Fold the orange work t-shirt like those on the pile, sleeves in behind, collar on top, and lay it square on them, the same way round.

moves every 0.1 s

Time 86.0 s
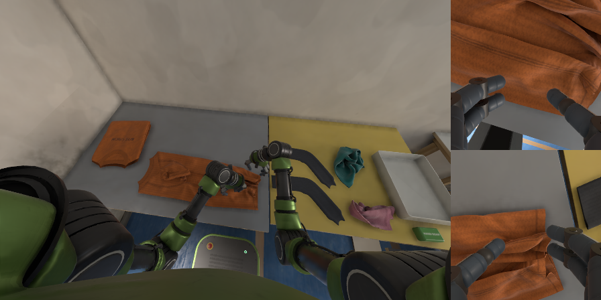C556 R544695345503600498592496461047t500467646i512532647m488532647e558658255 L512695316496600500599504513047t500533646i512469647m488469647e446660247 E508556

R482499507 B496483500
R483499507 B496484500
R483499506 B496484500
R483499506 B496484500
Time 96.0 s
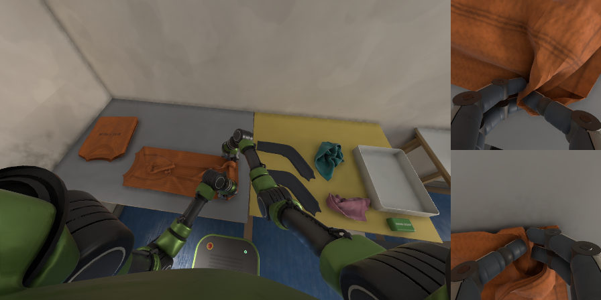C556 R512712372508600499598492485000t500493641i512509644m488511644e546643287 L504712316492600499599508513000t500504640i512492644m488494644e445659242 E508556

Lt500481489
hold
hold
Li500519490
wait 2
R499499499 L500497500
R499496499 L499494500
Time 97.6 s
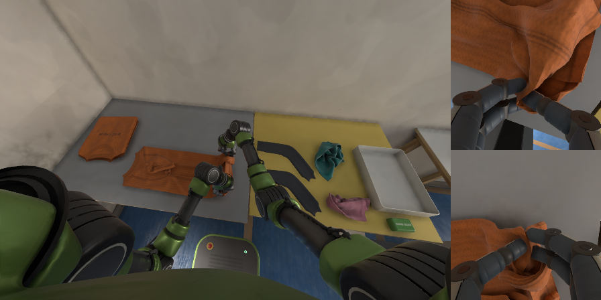C556 R507697373507600499598493483000t500493641i512509644m488511645e544643287 L499697316493600499599508514000t500504640i512492644m488494644e445659241 E508556

R486479502 L486479501
R485480502 L484481501501499499500
R483482502500501501500 L483482501
R482483502 L482484501
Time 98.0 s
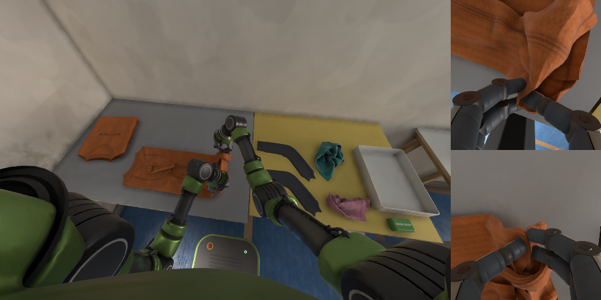C556 R501689374506600499598494482000t500493641i512509644m488511645e542641289 L493689317494600499599506515000t500504640i512492644m488494644e445659240 E508556

R480484502 L480485502500499500500
R480486502 L479487502
R480488502500501501500 L480488502
R482490502 L482490501500500500500
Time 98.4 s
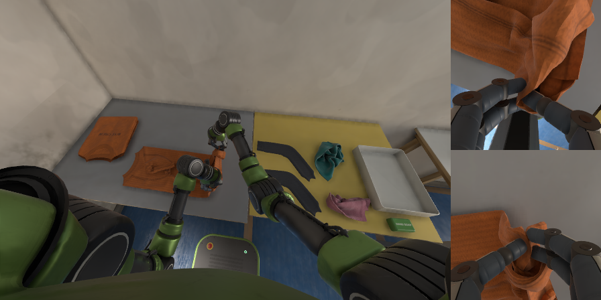C556 R493684375506600499598494481000t500493641i512509644m488511645e538638292 L485685318494600499599506516000t500504640i512492644m488494644e447659239 E508556

R486493501 L486493501
R491495500 L491496500
L496498500
R499499499
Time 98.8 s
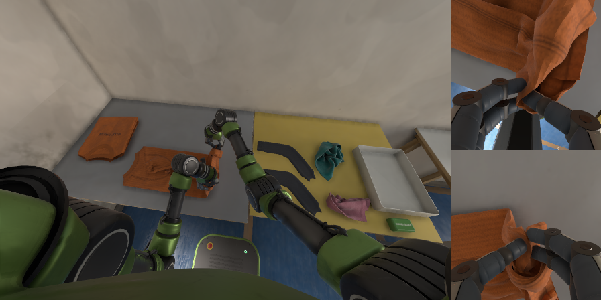C556 R490683375505600499598495481000t500493641i512509644m488511645e536636293 L482683318494600499599506516000t500504640i512492644m488494644e447659239 E508556

hold
hold
hold
hold
hold
L501499499
hold
hold
hold
L501500499
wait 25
B500504500
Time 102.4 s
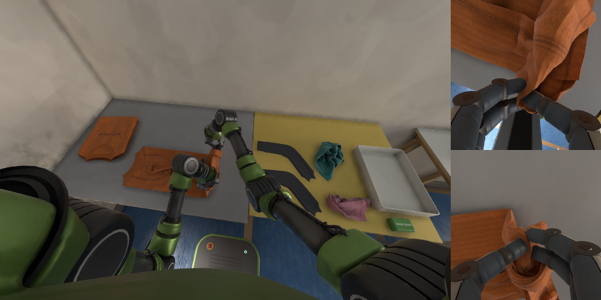C556 R490683375505600499598495481000t500493641i512509644m488511645e536636293 L482683318494600499599506516000t500504640i512492644m488494644e447659239 E508556

B500512500
L499499499500500499500 B500522500
B500531500
B500540500
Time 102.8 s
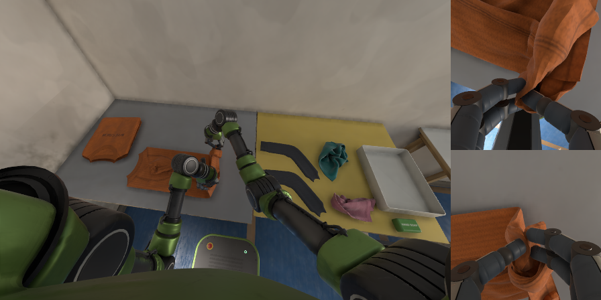C556 R489683375505600499598495481000t500493641i512509644m488511645e534636293 L481683319494600499599506516000t500504640i512492644m488494644e446659239 E508556

B500547501
B500553501
B500557500
B500560500
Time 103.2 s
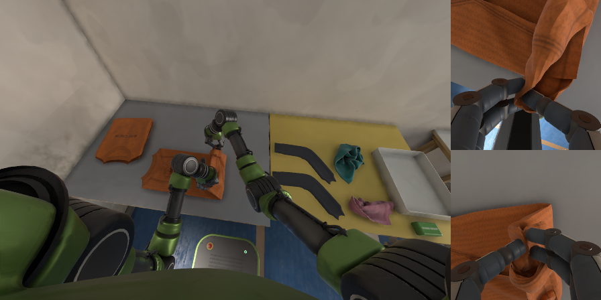C556 R490683375505600499598495481000t500493641i512509644m488511645e536636293 L482683318495600499599505516000t500504640i512492644m488494644e447659239 E508556

B500562501
B500562501
B500560500
B500557500
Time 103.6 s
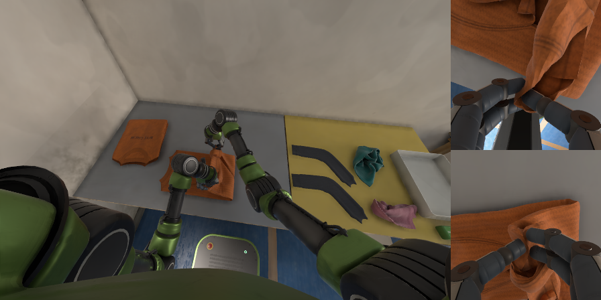C556 R490683375505600499598494481000t500493641i512509644m488511645e537636293 L483683318495600499599505516000t500504640i512492644m488494644e448659239 E508556

B500553501
B500546501
B500538500
B500530500
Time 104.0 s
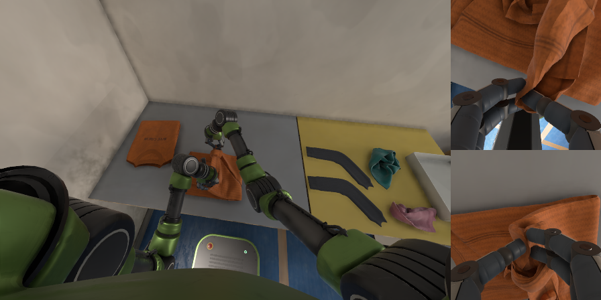C556 R491683375506600499598494481000t500493641i512509644m488511645e538636292 L483683318495600499599505515000t500504640i512492644m488494644e449659239 E508556

B500522500
B500512500
hold
hold
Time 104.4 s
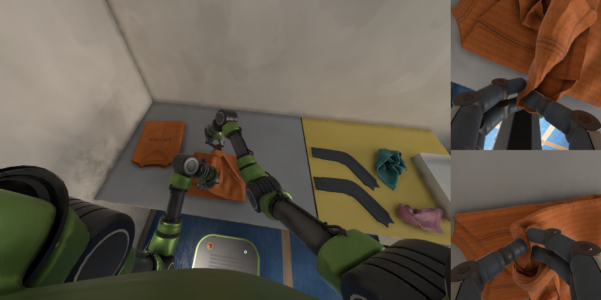C556 R491683375505600499598494481000t500493641i512509644m488511645e538636292 L483683318495600499599505515000t500504640i512492644m488494644e449659239 E508556

hold
hold
hold
R499499499
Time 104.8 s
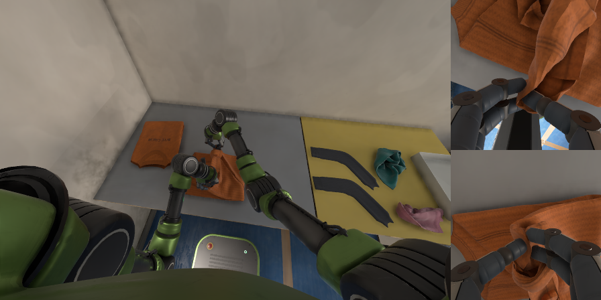C556 R490683375505600499598495481000t500493641i512509644m488511645e536636293 L482683318495600499599505516000t500504640i512492644m488494644e447659239 E508556

hold
hold
hold
hold
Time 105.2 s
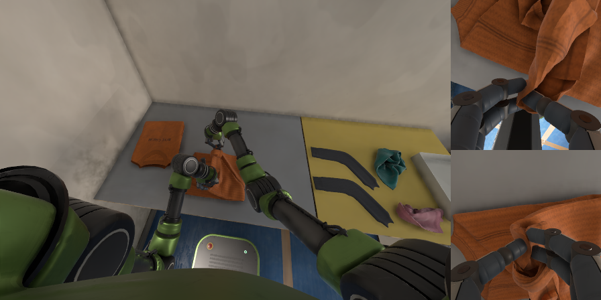C556 R490683375505600499598495481000t500493641i512509644m488511645e536636293 L482683318495600499599505516000t500504640i512492644m488494644e447659239 E508556

R501500499
R500504499e500504501 L501504499e500505501
R500512499e500512501 L501512499e500513501
R500520499e500520501 L501520499e500521501
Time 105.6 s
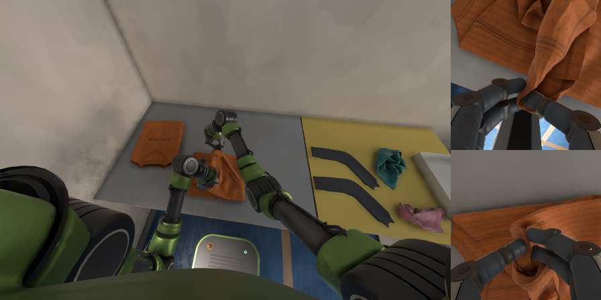C556 R490684375505600499598495481000t500493641i512509644m488511645e536636293 L482683318495600499599505516000t500504640i512492644m488494644e447659239 E508556

R501524499e500524501 L500524499e500525501
R501523499e500525501 L500523499e501526502
R501517499e500519501 L500518499e500520502
L501509499
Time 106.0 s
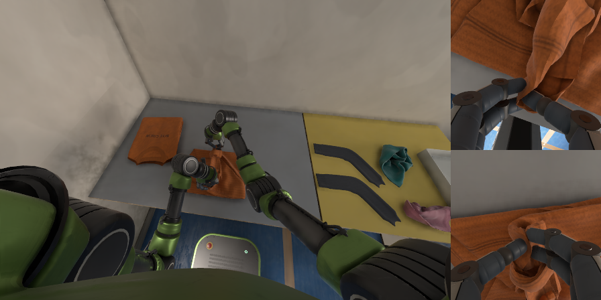C556 R490683375505600499598495481000t500493641i512509644m488511645e536636293 L482683318495600499599505516000t500504640i512492644m488494644e447659239 E508556

R500502499
hold
hold
hold
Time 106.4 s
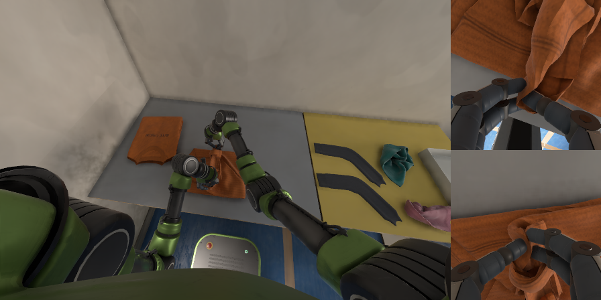C556 R490683375505600499598495481000t500493641i512509644m488511645e536636293 L482683318495600499599505516000t500504640i512492644m488494644e447659239 E508556

R498500499 L497500500
R495500500 L494501500
R489501501 L488502500
R484503502 L484503501
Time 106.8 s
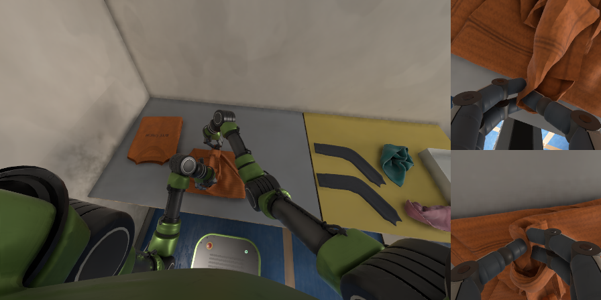C556 R487684376505600499598495481000t500493641i512509644m488511645e535635293 L479684319495600499599505515000t500504640i512492644m488494644e448659238 E508556

R482504502 L482505501
R483506502 L482507502
R484508501 L483508501
R485508501 L485509501
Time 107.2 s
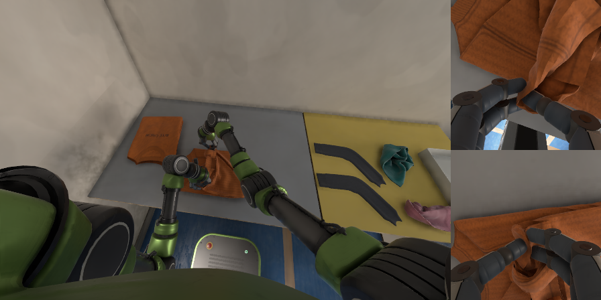C556 R482686377505600499598494481000t500493641i512509644m488511645e532632295 L474686320495600499599505516000t500504640i512492644m488494644e449659237 E508556

R487510501 L487511500
R488511501 L488512500
R489513501 L490514500
R491513500 L491514500
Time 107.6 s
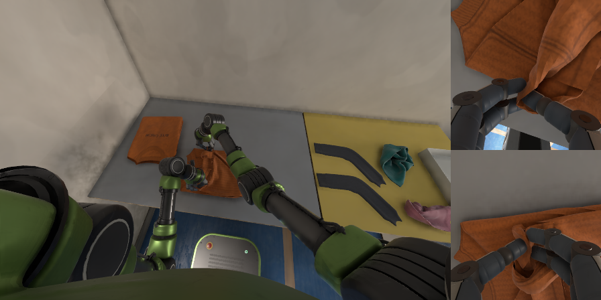C556 R477691377505600498598494481000t500493641i512509644m488511645e529629297 L469691320495600499599505515000t500504640i512492644m488494644e450659235 E508556

R494511500 L494511500
R497507500 L497508499
R499504499 L499504499
hold
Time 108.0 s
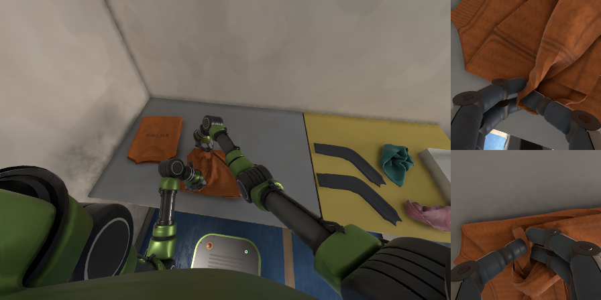C556 R475694378505600499598495481000t500493641i512509644m488511645e528627298 L467694320495600499599505515000t500504640i512492644m488494644e450659234 E508556

hold
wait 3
R502499499
hold
R502499499
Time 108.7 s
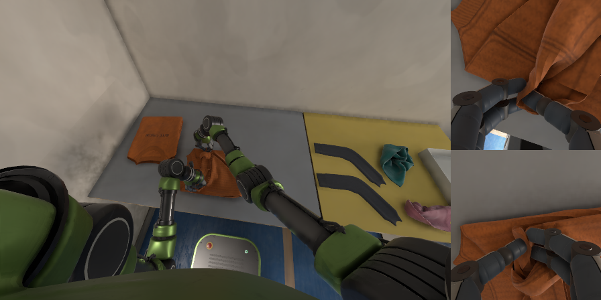C556 R475694378505600499598495481000t500493641i512509644m488511645e528627298 L467694320495600499599505515000t500504640i512492644m488494644e450659234 E508556

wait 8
R501499500 L500499498
R501500501 L500500497
R501500502 L499500496
R501500502 L499500495
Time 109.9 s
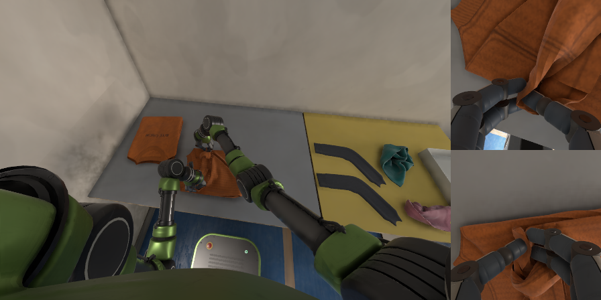C556 R475694378505600499598495481000t500493641i512509644m488511645e528627299 L467694320495600499599505516000t500504640i512492644m488494644e450658234 E508556

R501500503 L499500495
R500500503 L499500495t500482489
R499499502t500515493i500487495m500485494 L498500497t500488494i500514494m500512495
R497498500t500501500i500499500m500497499 L496499499t500503502i500501500m500499500
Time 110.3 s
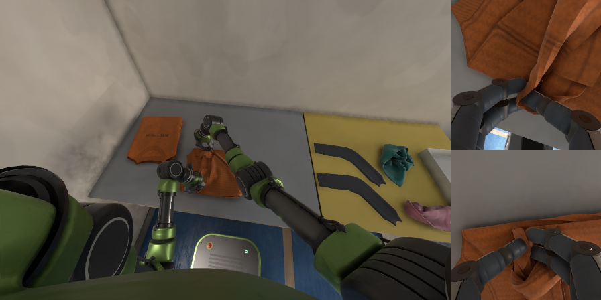C556 R475695380505600499598495481000t500493641i512509644m488511645e527625300 L466695318495600499599505516000t500504640i512492644m488493644e450658232 E508556

R496498499t500490504i500507502m500506502 L495499500t500513505i500492502m500490502
R495498500t500487504i500510502m500508502 L495499500t500514505i500491502m500489502
R496498500t500486504i500511502m500511502 L495499500t500517504i500488502m500487502
R496498500t500494501i500506501m500506501 L495498500t500507501i500494500m500494501
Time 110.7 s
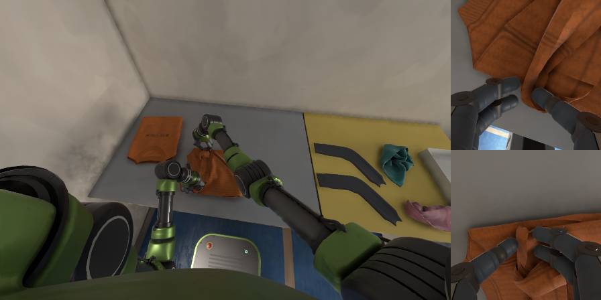C556 R473694380505600499598495481020t500480646i512518646m488518647e526623301 L464695319495600499599505516018t500518645i512483647m488483646e451658232 E508556

R496499499t500496500i500505500m500505500 L495498500t500505500i500494500m500495500
R496499499m500503500 L496498500t500503500i500496500m500496500
R496498499t500496500i500504500m500504500 L495499500t500504500i500495500m500495500
R496498499 L495499500t500504500i500496500
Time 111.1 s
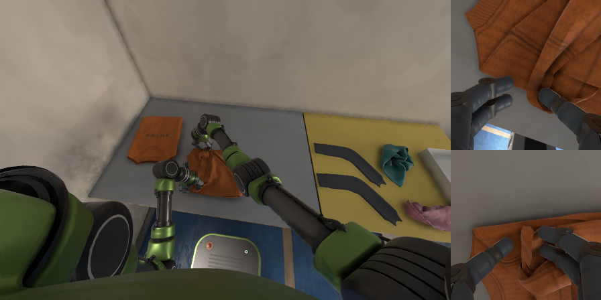C556 R471694380505600499598495481029t500476646i512523647m488523647e525622302 L462694319495600499599505515030t500524646i512477647m488477646e451658233 E508556

R495498500t500495500i500505500m500505500 L495499500t500504500i500495500m500496500
R495498499t500497500i500503500m500503500 L495498499t500504500m500496500
R496498499t500495500i500505500m500505500 L495498499t500504500i500495500m500495500
R496497499 L495498500t500503500
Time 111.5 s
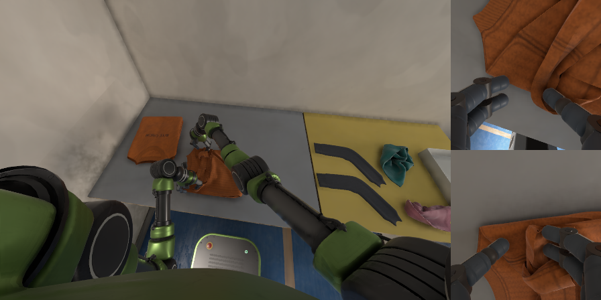C556 R469694380505600499598495481039t500471646i512527647m488527647e524620303 L460694319495600499599505516040t500529646i512472647m488472647e452658233 E508556

R497493500 L497494500i500498500
R499488499t500498500i500502500m500502500 L498488499t500502500i500498500m500498500
R501480499 L500480499i500499500
R502474498i500502500m500502500 L502474499t500502500i500498500
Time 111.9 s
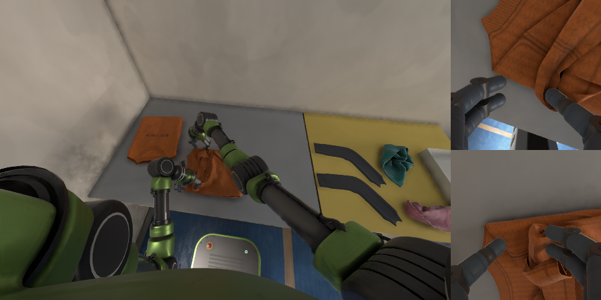C556 R469690381505600499598495481045t500468646i512530647m488530647e523620302 L459690319495600499599505515045t500532646i512470647m488469647e452659235 E508556

R504472498 L505472499i500499500m500499500
R508474497t500499500 L508474499i500499500m500499500
R512478496i500501500 L512478498i500499500m500499500
R515481496t500498500i500501500m500501500 L516481498t500501500m500498500
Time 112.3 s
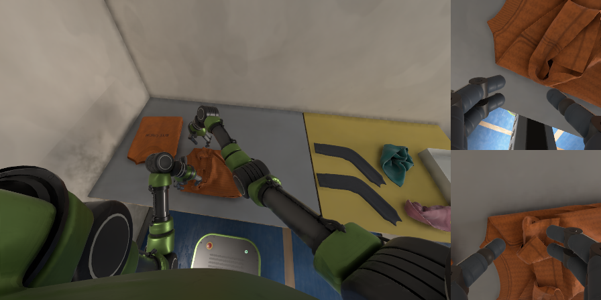C556 R471681380505600499598495481047t500468646i512531647m488532647e525624300 L461681319495600499599505516047t500533646i512468647m488469647e451659238 E508556

R519485495i500501500 L520485498i500499500
R521487495 L523489498m500499500
R520492495 L521492497
R516495496 L517495497
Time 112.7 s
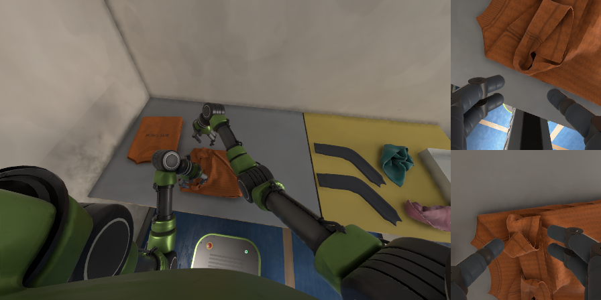C556 R477676379505600499598495481049t500466646i512532647m488532647e529628298 L468676319495600499599505515049t500533646i512468647m488467647e450659240 E508556

R512498496 L513498498
R512499497 L512500499
R517501496 L517501498500499499500
R524502495500500501500 L524502497
